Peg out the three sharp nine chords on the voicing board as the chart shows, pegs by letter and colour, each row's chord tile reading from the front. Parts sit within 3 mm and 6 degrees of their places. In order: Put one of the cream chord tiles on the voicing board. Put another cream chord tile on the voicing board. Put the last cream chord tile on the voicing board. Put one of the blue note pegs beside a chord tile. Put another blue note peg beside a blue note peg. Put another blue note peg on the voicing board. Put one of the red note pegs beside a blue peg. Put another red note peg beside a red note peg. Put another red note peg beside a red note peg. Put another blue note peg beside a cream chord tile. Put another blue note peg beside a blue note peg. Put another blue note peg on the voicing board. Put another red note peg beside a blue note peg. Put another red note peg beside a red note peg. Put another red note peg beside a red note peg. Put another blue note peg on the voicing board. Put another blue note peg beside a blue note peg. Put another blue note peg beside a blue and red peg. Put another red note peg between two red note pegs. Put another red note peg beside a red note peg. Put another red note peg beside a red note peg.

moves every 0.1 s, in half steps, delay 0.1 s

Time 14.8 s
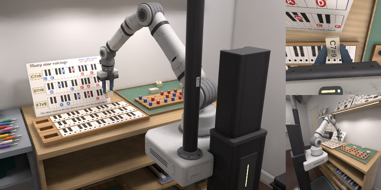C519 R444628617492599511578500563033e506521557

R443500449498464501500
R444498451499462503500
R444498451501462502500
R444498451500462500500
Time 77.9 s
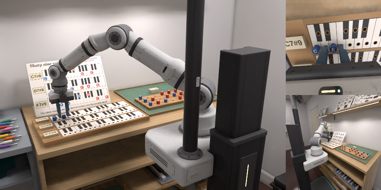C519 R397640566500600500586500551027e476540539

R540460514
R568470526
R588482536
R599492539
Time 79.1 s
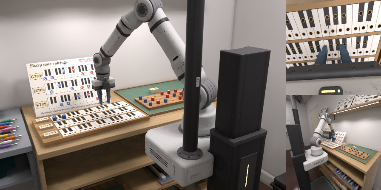C519 R449633587499600500587501549031e507515546

R599498539
R599498539500502500500
R601500538
R602500540
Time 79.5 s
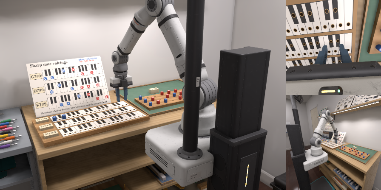C519 R474633597499600500587501549031e522509549

R600500541501502497500
R599498539
R601500538
R602500540
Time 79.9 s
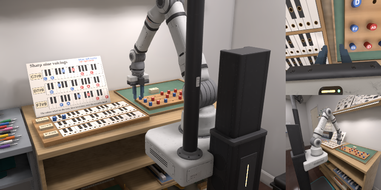C519 R493633605500600500588500548031e529507551

R599500539500502500500
R597500538
R592504537
R578510531
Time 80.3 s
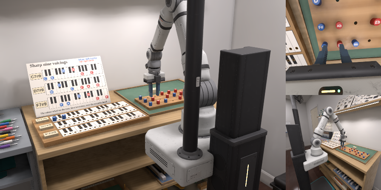C519 R515633614499600500588501547031e539507555

R559516525
R534518514
R515518506
R503512501
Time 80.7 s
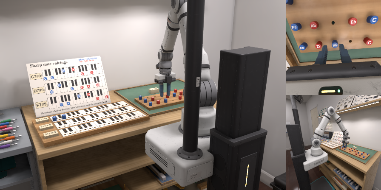C519 R528636619499600500588501547031e544508559

hold
hold
R500498500
hold
hold
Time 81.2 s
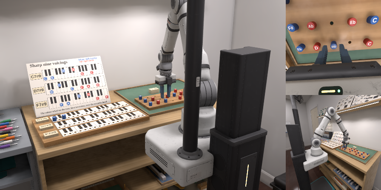C519 R529637619500600500588500547031e544509560

R502508499
R502516499
R500524500
R500526500
R500520500
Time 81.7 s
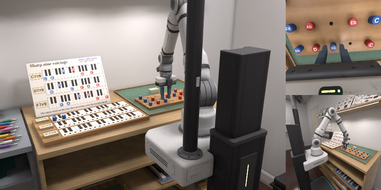C519 R529641619500600500588500547031e543511563

R500512500
hold
R500502500
R500500500500500500469
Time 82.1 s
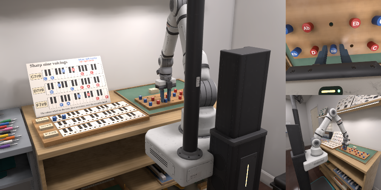C519 R529644619500600500588500547031e543512564

hold
hold
hold
hold
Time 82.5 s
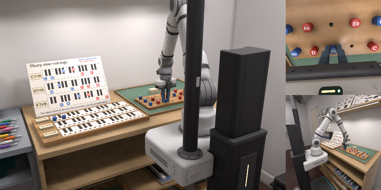C519 R529644619500600500588500547017e543512565

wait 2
R500492500
R500482500
R500472500
R497462499
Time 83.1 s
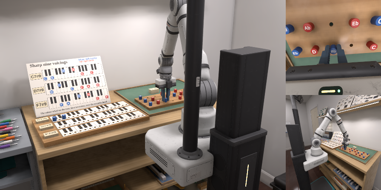C519 R529641619500600500588500547017e543510562

R482454496
R461454490
R433466482
R412478474
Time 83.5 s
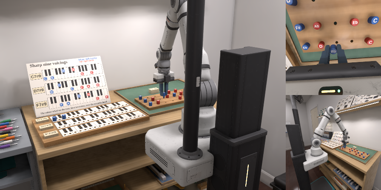C519 R523632618500600500588500547017e541507555

R400488472
R400496472500498500500
R398500472
R398500472
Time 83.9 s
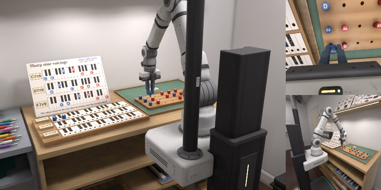C519 R501630612501600500588499548017e532507552

R398500472
R400500472499498503500
R398500472
R398500472
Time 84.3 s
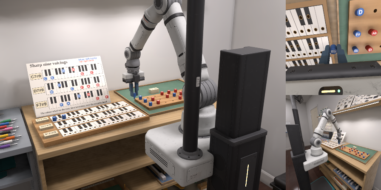C519 R479630605500600500587500549017e522510551

R398500472500498500500
R398500472
R398500472
R398500472
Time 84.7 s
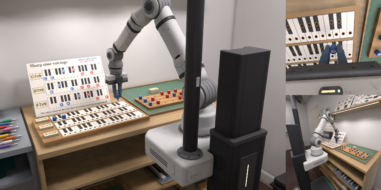C519 R457630599501600500587499549017e510515550

R398500472501498502500
R398502472
R398502472
R398502472
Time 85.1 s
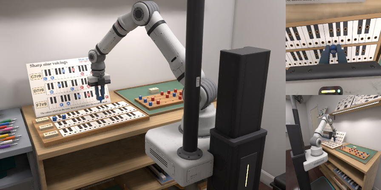C519 R435630592500600500586500550017e498522549

R403508473500498500500
R410518475
R430530481
R454536488
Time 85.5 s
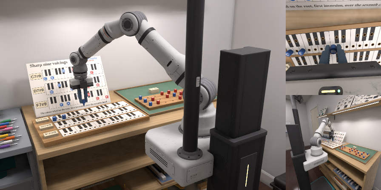C519 R416632587501600500586499551017e488531548

R477530495
R493522498
hold
R502504499
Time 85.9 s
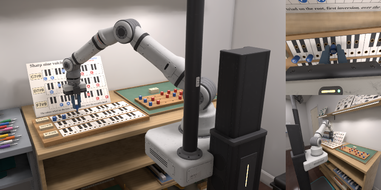C519 R410638585500600500586500551017e483537548

R500500500
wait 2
R501502502
R501506502
R501510502
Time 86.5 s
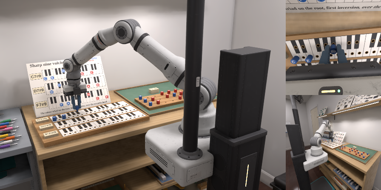C519 R410639586500600500586500551017e483537548

R500510500
R500512500
R500514500
R500514500
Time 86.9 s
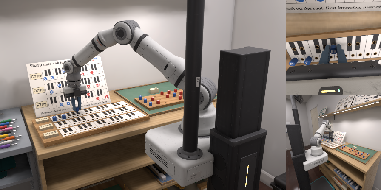C519 R410641586500600500586500551017e482538549

R500510500
R500506500
hold
hold
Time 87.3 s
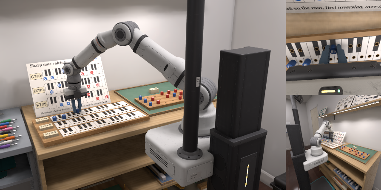C519 R410644586500600500586500551017e482539549

R500502500500500500510
hold
hold
hold
R500494500
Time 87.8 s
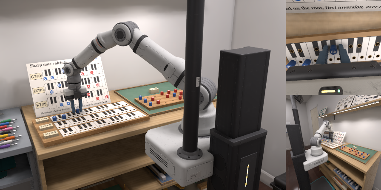C519 R410644586500600500586500551027e481540549

R500490500
R500482500
R500472500
R509464503500500500504
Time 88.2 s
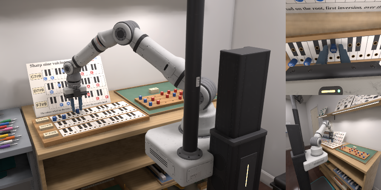C519 R410640586500600500586500551027e482538549

R524460509
R549466520
R573476531
R590488536
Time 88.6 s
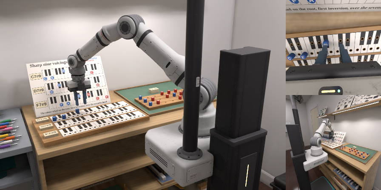C519 R417634589500600500586500551031e487532549

R595494538
R595498540500502500500
R595498540
R595498540
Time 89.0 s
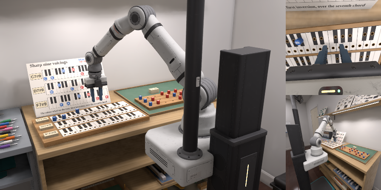C519 R440633599499600500587500550031e501522552

R595500538
R595500538499502498500
R595498540
R595498540
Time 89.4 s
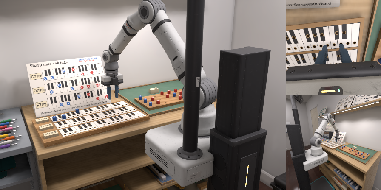C519 R461633608500600500587500549031e512517556

R595500538500502500500
R595500538
R595500538
R595500540
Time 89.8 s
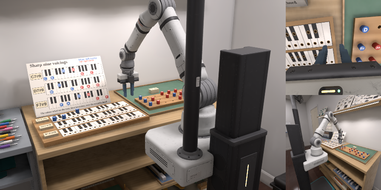C519 R482633617499600500587501549031e522514559

R595498540
R595498538500502500500
R595500538
R595500540
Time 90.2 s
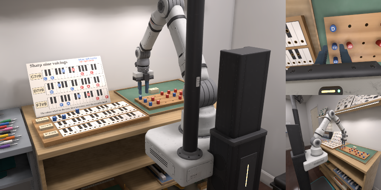C519 R502633626499600500588501548031e532513563

R595500540
R593502539
R590504536501502497500
R578508531
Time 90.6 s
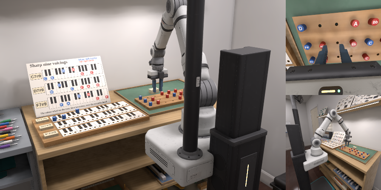C519 R523633634500600500588500547031e541513567

R563512526
R542516518500500500500
R520518508
R505514503
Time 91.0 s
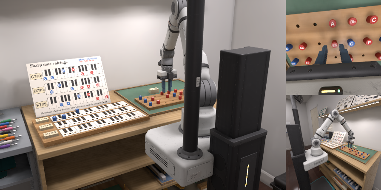C519 R532637638500600500588500547031e545516571

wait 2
R500500500
R500500500
R500504500
R500512500
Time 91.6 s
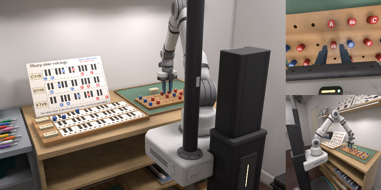C519 R533637639500600500588500547031e545516571

R499520498
R499524498
R502522499
R502516499
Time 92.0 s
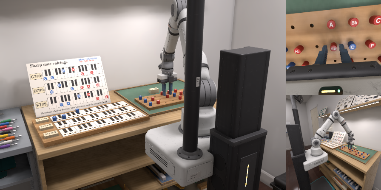C519 R533641638500600500588500547031e545518573

R500510500
hold
hold
R500500500500500500469
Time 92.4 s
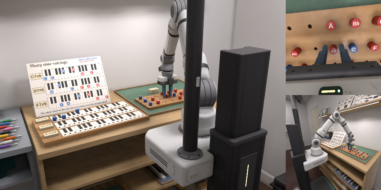C519 R533644639500600500588500547031e544519575

hold
hold
hold
hold
hold
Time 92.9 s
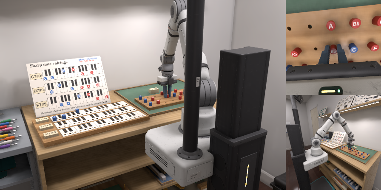C519 R533644639500600500588500547017e544519575

R502498499
R502492499
R500482500
R500470500
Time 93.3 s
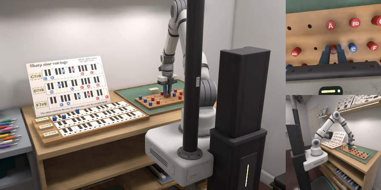C519 R533643639500600500588500547017e545518574

R497462497
R480456492
R459454484
R432464474
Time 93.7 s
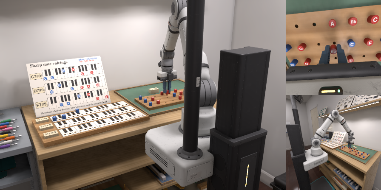C519 R530634637500600500588500547017e543514568

R413478466
R401490461
R398496460500498500500
R398498460
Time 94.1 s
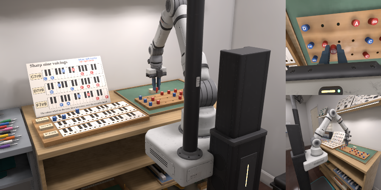C519 R513630631500600500588500547017e537512564

R398498460
R401500461498498501500
R401500461
R398500460501498502500
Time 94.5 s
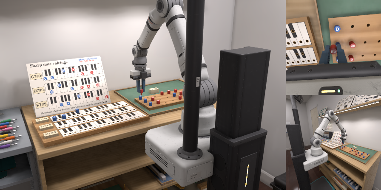C519 R491630622501600500587499548017e527512560

R398500460
R400500459
R399500462
R399500462498498501500
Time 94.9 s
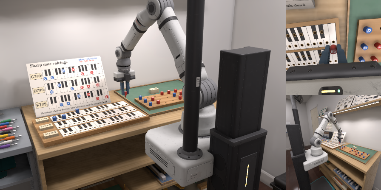C519 R467630612500600500587500549017e514516556

R398500460
R400502459500498500500
R401502461
R403508462
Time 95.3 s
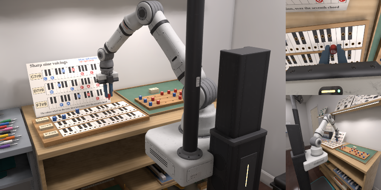C519 R444630603501600500586499550017e503521553

R410516464
R427528471
R451536480501498502500
R475532489
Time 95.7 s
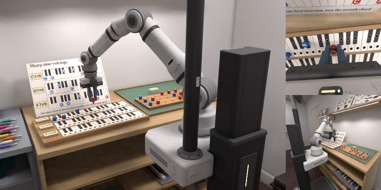C519 R427635595501600500586499551017e492529552

R492522496
R500512500
hold
hold
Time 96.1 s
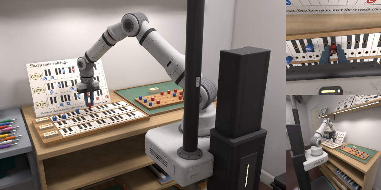C519 R425639595500600500586500551017e491531552

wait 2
R501502502
R499504503
R499508503
R500510500
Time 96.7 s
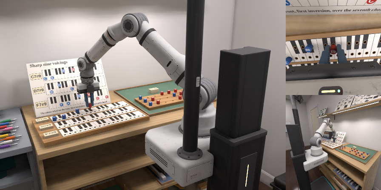C519 R425640595500600500586500551017e491531553

R502512499
R500514500
R500514500
R500512500
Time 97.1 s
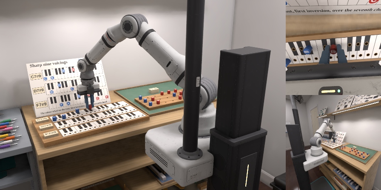C519 R425643595500600500586500551017e490533553

hold
hold
hold
R500500500500500500510
hold
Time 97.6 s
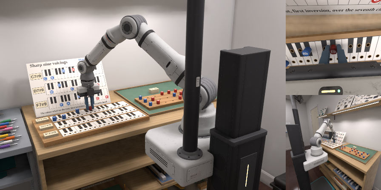C519 R425644595500600500586500551017e490533554

hold
hold
hold
hold
R500496500
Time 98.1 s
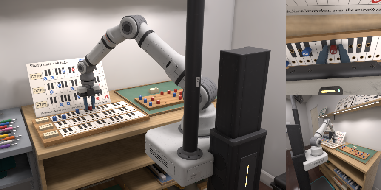C519 R425644595500600500586500551027e489533554

R500490500
R500482500
R500472500
R511464503500500500504
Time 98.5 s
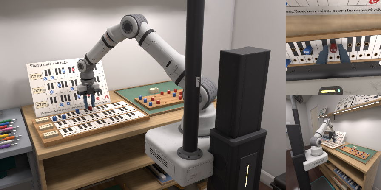C519 R425640595500600500586500551027e491531553

R530460507
R556466517
R582478526
R599488531
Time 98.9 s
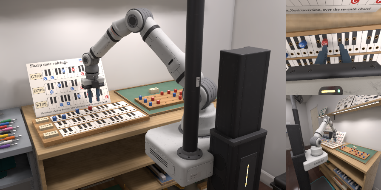C519 R436633599500600500586500551031e499524553

R603494531500502500500
R605498531
R606500533
R606500533
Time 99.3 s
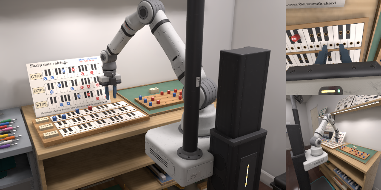C519 R459633606499600500586500550031e511517555

R604500533499502498500
R603498531
R605500531
R606498533
